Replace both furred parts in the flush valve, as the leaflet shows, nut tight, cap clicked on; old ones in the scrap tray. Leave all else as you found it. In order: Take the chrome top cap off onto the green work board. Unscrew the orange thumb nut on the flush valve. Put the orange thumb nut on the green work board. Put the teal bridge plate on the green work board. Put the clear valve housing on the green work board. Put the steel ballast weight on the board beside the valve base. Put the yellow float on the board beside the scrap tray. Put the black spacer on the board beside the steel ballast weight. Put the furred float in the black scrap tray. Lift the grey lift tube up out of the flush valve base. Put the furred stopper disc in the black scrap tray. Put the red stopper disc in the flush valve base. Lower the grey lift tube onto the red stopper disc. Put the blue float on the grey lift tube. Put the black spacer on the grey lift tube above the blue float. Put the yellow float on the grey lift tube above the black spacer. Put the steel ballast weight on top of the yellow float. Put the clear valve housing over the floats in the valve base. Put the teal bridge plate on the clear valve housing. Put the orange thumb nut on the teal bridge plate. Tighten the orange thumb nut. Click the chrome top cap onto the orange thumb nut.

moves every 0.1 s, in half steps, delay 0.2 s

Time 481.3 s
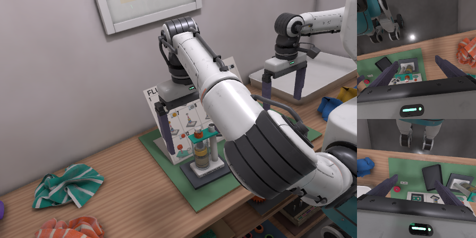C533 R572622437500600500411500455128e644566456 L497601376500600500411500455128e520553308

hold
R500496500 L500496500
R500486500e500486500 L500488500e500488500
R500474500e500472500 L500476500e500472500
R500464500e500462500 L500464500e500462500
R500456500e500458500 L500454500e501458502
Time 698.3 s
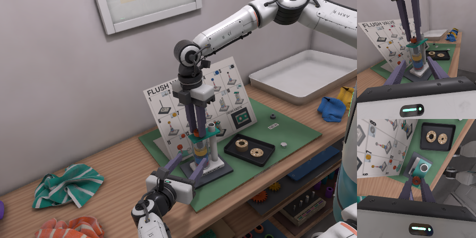C533 R498624414500600500560500420028e569539432 L491638400541521589591500458074e493596276

hold
R498504501500502500510
hold
hold
hold
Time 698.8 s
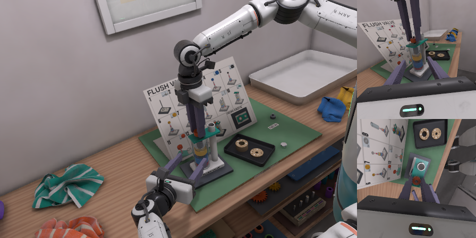C533 R498624414500600500556500417028e569539432 L491638400541521589591500458074e493596276

hold
R500500500
R500500500500476500500 L504502507
R500500500500436500500 L510506522
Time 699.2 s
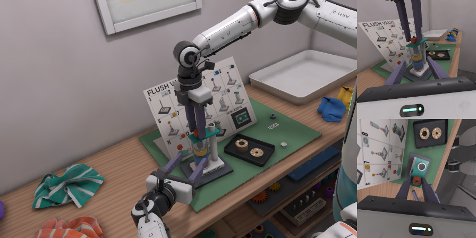C533 R498624414500600500558500419038e569539432 L491638400541521589591500458074e493596276

R500500500500408500500e503508510 L520512544
R500500500498400501500 L528516565
R500500500500398500500 L531516566
R501500502500398500500 L525512551
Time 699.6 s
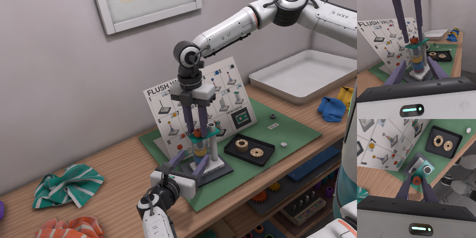C533 R498624414500600500593500464038e569541434 L496640409541521589591500458074e493599283

R500498500500398500500 L514506529500498500478
R500500500501398502500 L505502511
R499500498501398502500 L501500502
R500500500500398500500
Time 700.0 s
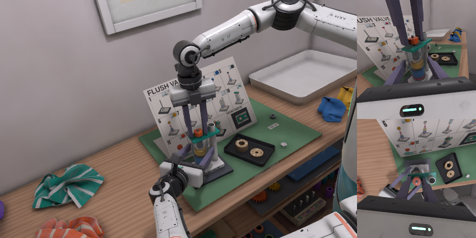C533 R498624414500600500588500548038e569545436 L499642416541521589591500459074e493601289

R500500500500398500500
R500500500500398500500
R500500500500398500500
R500500500500398500500e501506502
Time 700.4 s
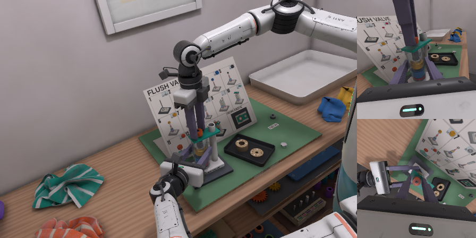C533 R498624414500600500538500592038e569548438 L499641416541521589591500459056e493601289

R500500500500398500500 L498504501500500500495
R500500500500398500500 L498512501
R499500502500398500500 L498516501
R498502501500398500500
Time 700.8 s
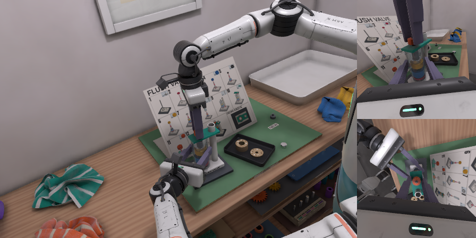C533 R498624414500600500463500593038e569550439 L499641416541521589591500458056e493602289

R498502501500398500500
R501502502500398500500
R501500502499398498500
R498500501499398498500
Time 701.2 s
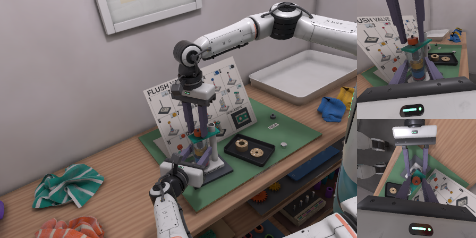C533 R498624414500600500409500540038e569553440 L499641416541520589591500458056e493602289

R498500499500398500500e500500500
R498502501500398500500
R499502502500400500500
R499502502500400500500
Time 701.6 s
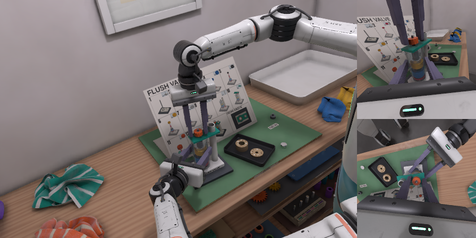C533 R498623414500600500406500465038e568554440 L499641416541520589591500458056e493602290

R498500501500398500500
R498500501500398500500
R498502501500398500500
R499502502500398500500
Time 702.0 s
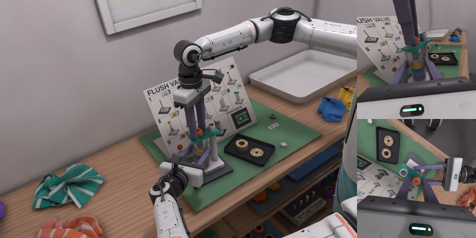C533 R498623414499600500457500410038e568556441 L499641416541520589591500458056e493602290

R499502502500420500500
R499500502499462498500
hold
R498502501500500500500
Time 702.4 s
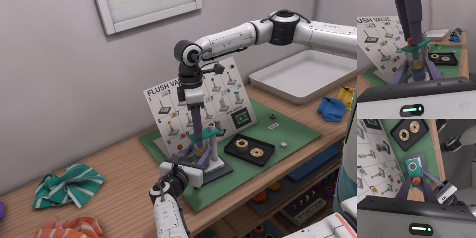C533 R498624414500600500511500401038e568557441 L499641416541520589591500458056e493602290

R498502501500500500485
hold
hold
hold
hold
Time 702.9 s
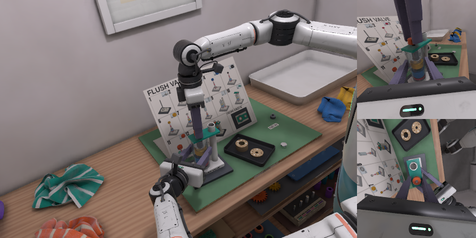C533 R498623414500600500511500401038e568557441 L499641416541520589591500458056e493602290

hold
R498502501500524500500
R498502501500566500494
R498502501500594500500e501486498
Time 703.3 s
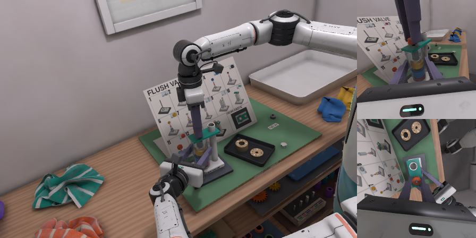C533 R498623414500600500509500400027e568557441 L499641416541520589591500458056e493602290

R498502501500602500500
R498502501500604500500
R498502501500604500500
R498502501500604500500
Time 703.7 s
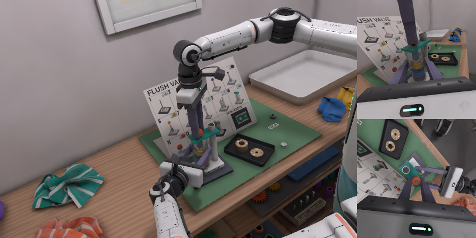C533 R498624414500600500443500418027e568555440 L499641416541520589591500458056e493602290

R498502501500604500500
R498502501499604498500
R498502501499604498500
R498502501500604500500
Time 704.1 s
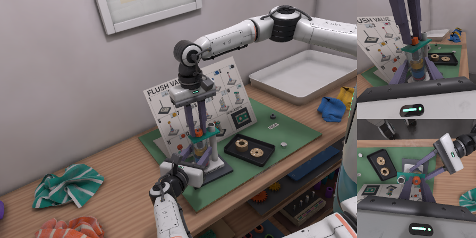C533 R498624414500600500402500482027e568554440 L499641416541520589591500458056e493602290

R498502501500604500500
R498502501499606498500e502482493
R498502501499606498500
R498502501500604500500
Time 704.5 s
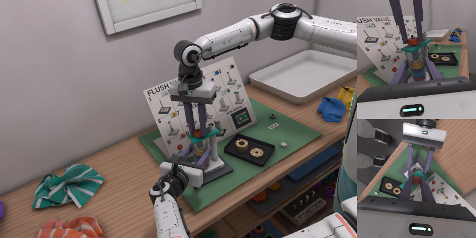C533 R498624414500600500418500557027e569551439 L499641416541520589591500458056e493602290

R498502501500604500500
R498502501498604501500
R498502501498604501500
R498502501500604500500
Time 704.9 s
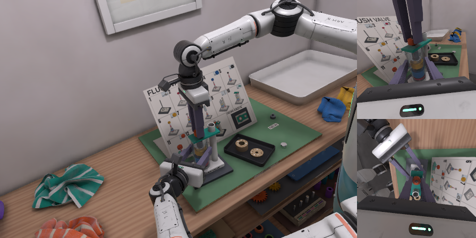C533 R498624414500600500483500599027e569549438 L499641416541520589591500458056e493602290

R498502501500604500500
R498502501498604501500
R498502501498604501500
R498502501500604500500e501482489
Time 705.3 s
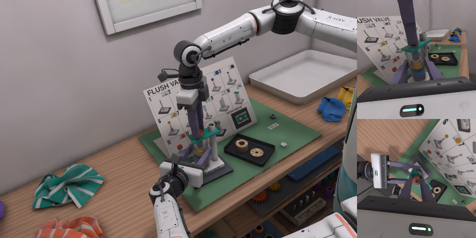C533 R498624414500600500558500581027e569547437 L499641416541520589591500458056e493602290

R498502501498604501500
R498502501498604501500
R498502501500604500500
R498502501500604500500
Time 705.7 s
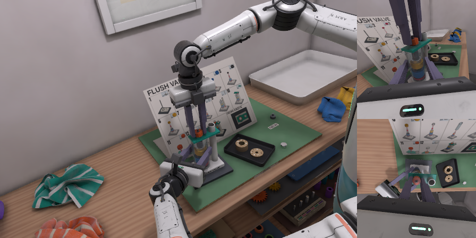C533 R498624414500600500599500516027e569543435 L499641416541520589591500458056e493602290

R498502501500604500500
R498502501500604500500
R498502501500604500500
R498502501500580500500
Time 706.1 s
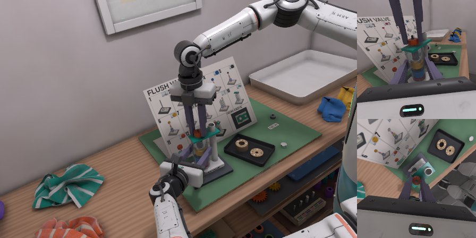C533 R498624414500600500581500441027e569540433 L499641416541520589591500458056e493602290

R498502501500540500500
hold
hold
R498502501500498500510
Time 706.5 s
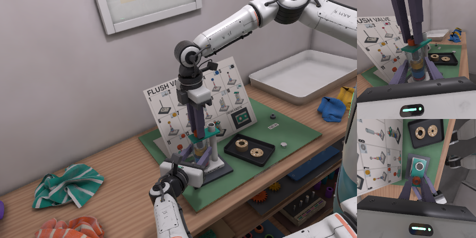C533 R498624414500600500545500411027e569539432 L499641416541520589591500458056e493602290

hold
hold
hold
hold
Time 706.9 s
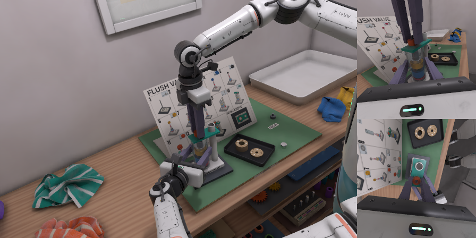C533 R498624414500600500546500411027e569539432 L499641416541520589591500458056e493602290

hold
R499500502500494500500
R499500502500458500500
R499502502500418500500
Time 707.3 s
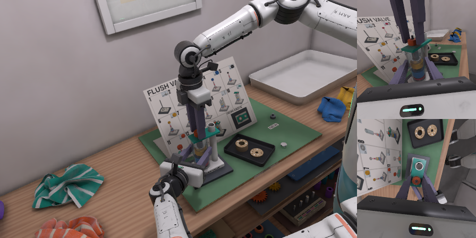C533 R498624414500600500547500412037e569539432 L499641416541520589591500458056e493602290

R499504502500398500500e498512509
R498502501500396500500
R498500501500396500500
R499502502500396500500
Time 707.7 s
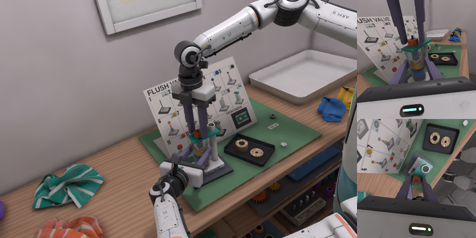C533 R498624414500600500589500454037e569541434 L499641416541520589591500458056e493602290

R499502502500396500500
R498502501500396500500
R498502501500396500500
R499500502500396500500
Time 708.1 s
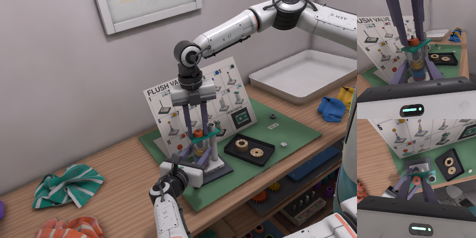C533 R498624414500600500595500531037e569545436 L499641416541520589591500458056e493602290

R498502501500396500500
R500502500500396500500
R500502500500396500500
R499502502500396500500e501506504
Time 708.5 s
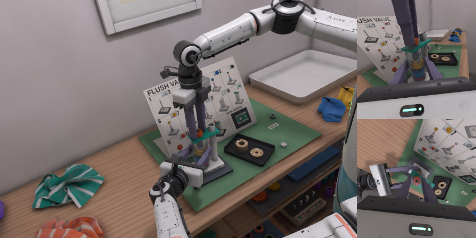C533 R498624414500600500545500589037e569548438 L499641416541520589591500458056e493602290

R499502502500394500500
R498502501500394500500
R498502501500396500500
R499500502500396500500
